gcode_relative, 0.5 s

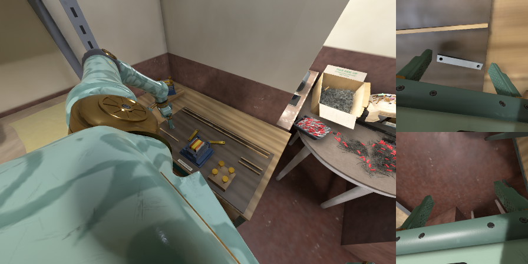R 370 -187 976, 0 -1 -100, 0 100 -1, 110. L 230 687 868, 2 1 -100, -5 100 1, 102. Base. Head 60 48. Camera 85 68 1436, 34 58 -74, 86 -51 0

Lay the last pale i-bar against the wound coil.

T2 G91 G1 X0.8 Y0.1 Z-23.8 A-0.3 B-0.3 C0.3 S102.5
